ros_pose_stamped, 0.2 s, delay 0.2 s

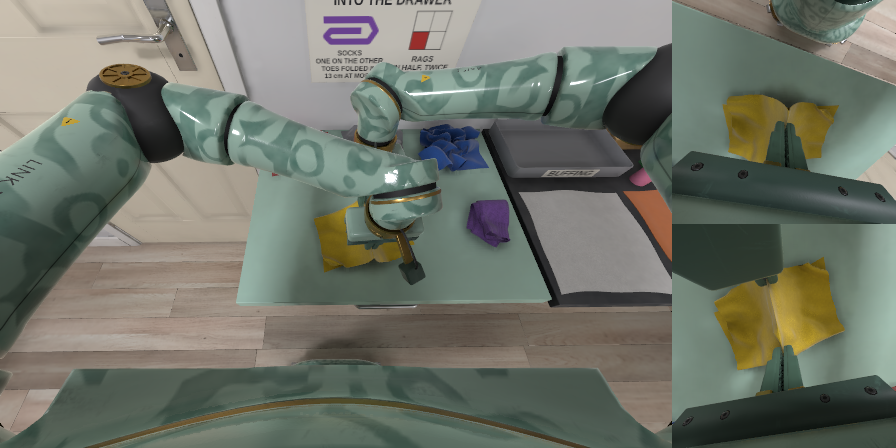R 477 -60 833, -16 4 -99, -9 99 5, 3. L 377 -68 833, 15 5 -99, -10 99 3, 2. Base. Head 0 60. Camera 168 0 1271, 50 0 -87, 0 -100 0
right_pose: {position: {x: 0.4771, y: -0.0600, z: 0.8329}, orientation: {x: 0.049, y: -0.996, z: -0.023, w: 0.077}}
right_gripper: {position: 0.0028}
left_pose: {position: {x: 0.3773, y: -0.0678, z: 0.8325}, orientation: {x: -0.047, y: 0.996, z: 0.020, w: 0.075}}
left_gripper: {position: 0.0021}
base: {forward: 0.0000, left: 0.0000, turn_left: 0.000}
head: {pan: -0.001, tilt: 1.052}

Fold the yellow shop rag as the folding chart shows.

right_pose: {position: {x: 0.4776, y: -0.0598, z: 0.8329}, orientation: {x: 0.049, y: -0.996, z: -0.023, w: 0.076}}
right_gripper: {position: 0.0005}
left_pose: {position: {x: 0.3759, y: -0.0676, z: 0.8312}, orientation: {x: -0.047, y: 0.996, z: 0.020, w: 0.074}}
left_gripper: {position: 0.0260}
base: {forward: 0.0000, left: 0.0001, turn_left: 0.000}
head: {pan: -0.001, tilt: 1.053}
